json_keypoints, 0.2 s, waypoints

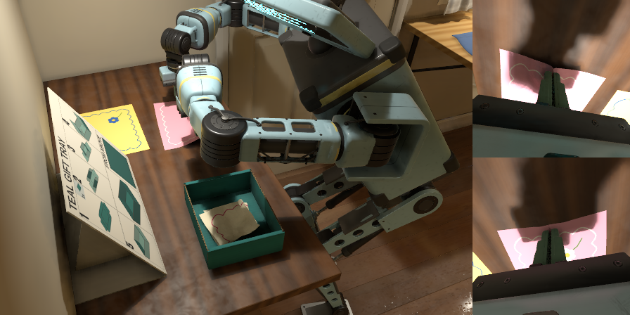R 529 -250 13, 0 0 -100, -97 -26 0, 3. L 472 -47 36, 0 1 -100, 96 28 0, 2. Base. Camera 473 998 823, -8 -76 -65, -100 9 2
{"right": {"points": [528.5, -249.3, 133.1, 540.2, -246.5, 13.1, 517.6, -252.6, 13.1]}, "left": {"points": [471.9, -47.3, 155.6, 482.2, -43.6, 35.7, 461.4, -49.7, 35.6]}, "base": [0.0, 0.0, 0.000]}

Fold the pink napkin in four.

{"right": {"points": [529.2, -249.1, 132.1, 538.6, -246.9, 12.1, 519.3, -252.2, 12.1]}, "left": {"points": [472.1, -47.5, 155.5, 482.6, -43.6, 35.6, 461.2, -49.9, 35.5]}, "base": [-0.1, 0.1, 0.000]}
